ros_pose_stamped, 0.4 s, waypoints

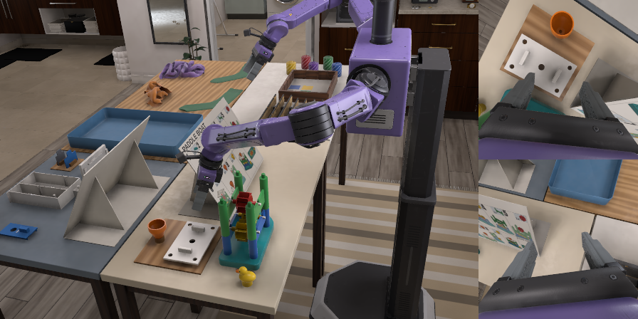R 549 -195 324, 52 25 -82, 44 -90 0, 80. L 536 429 151, 35 13 -93, 33 -94 -1, 80. Base. Camera -4 1512 963, 30 -81 -50, -95 -30 -7
right_pose: {position: {x: 0.5491, y: -0.1952, z: 0.3237}, orientation: {x: -0.929, y: -0.213, z: -0.294, w: 0.067}}
right_gripper: {position: 0.0798}
left_pose: {position: {x: 0.5358, y: 0.4286, z: 0.1508}, orientation: {x: -0.968, y: -0.164, z: -0.186, w: 0.034}}
left_gripper: {position: 0.0799}
base: {forward: 0.0000, left: 0.0000, turn_left: 0.000}

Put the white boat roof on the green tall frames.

right_pose: {position: {x: 0.5492, y: -0.1953, z: 0.3236}, orientation: {x: -0.929, y: -0.213, z: -0.294, w: 0.067}}
left_pose: {position: {x: 0.5422, y: 0.4273, z: 0.0825}, orientation: {x: -0.985, y: -0.003, z: -0.173, w: -0.001}}
base: {forward: -0.0001, left: 0.0000, turn_left: 0.000}
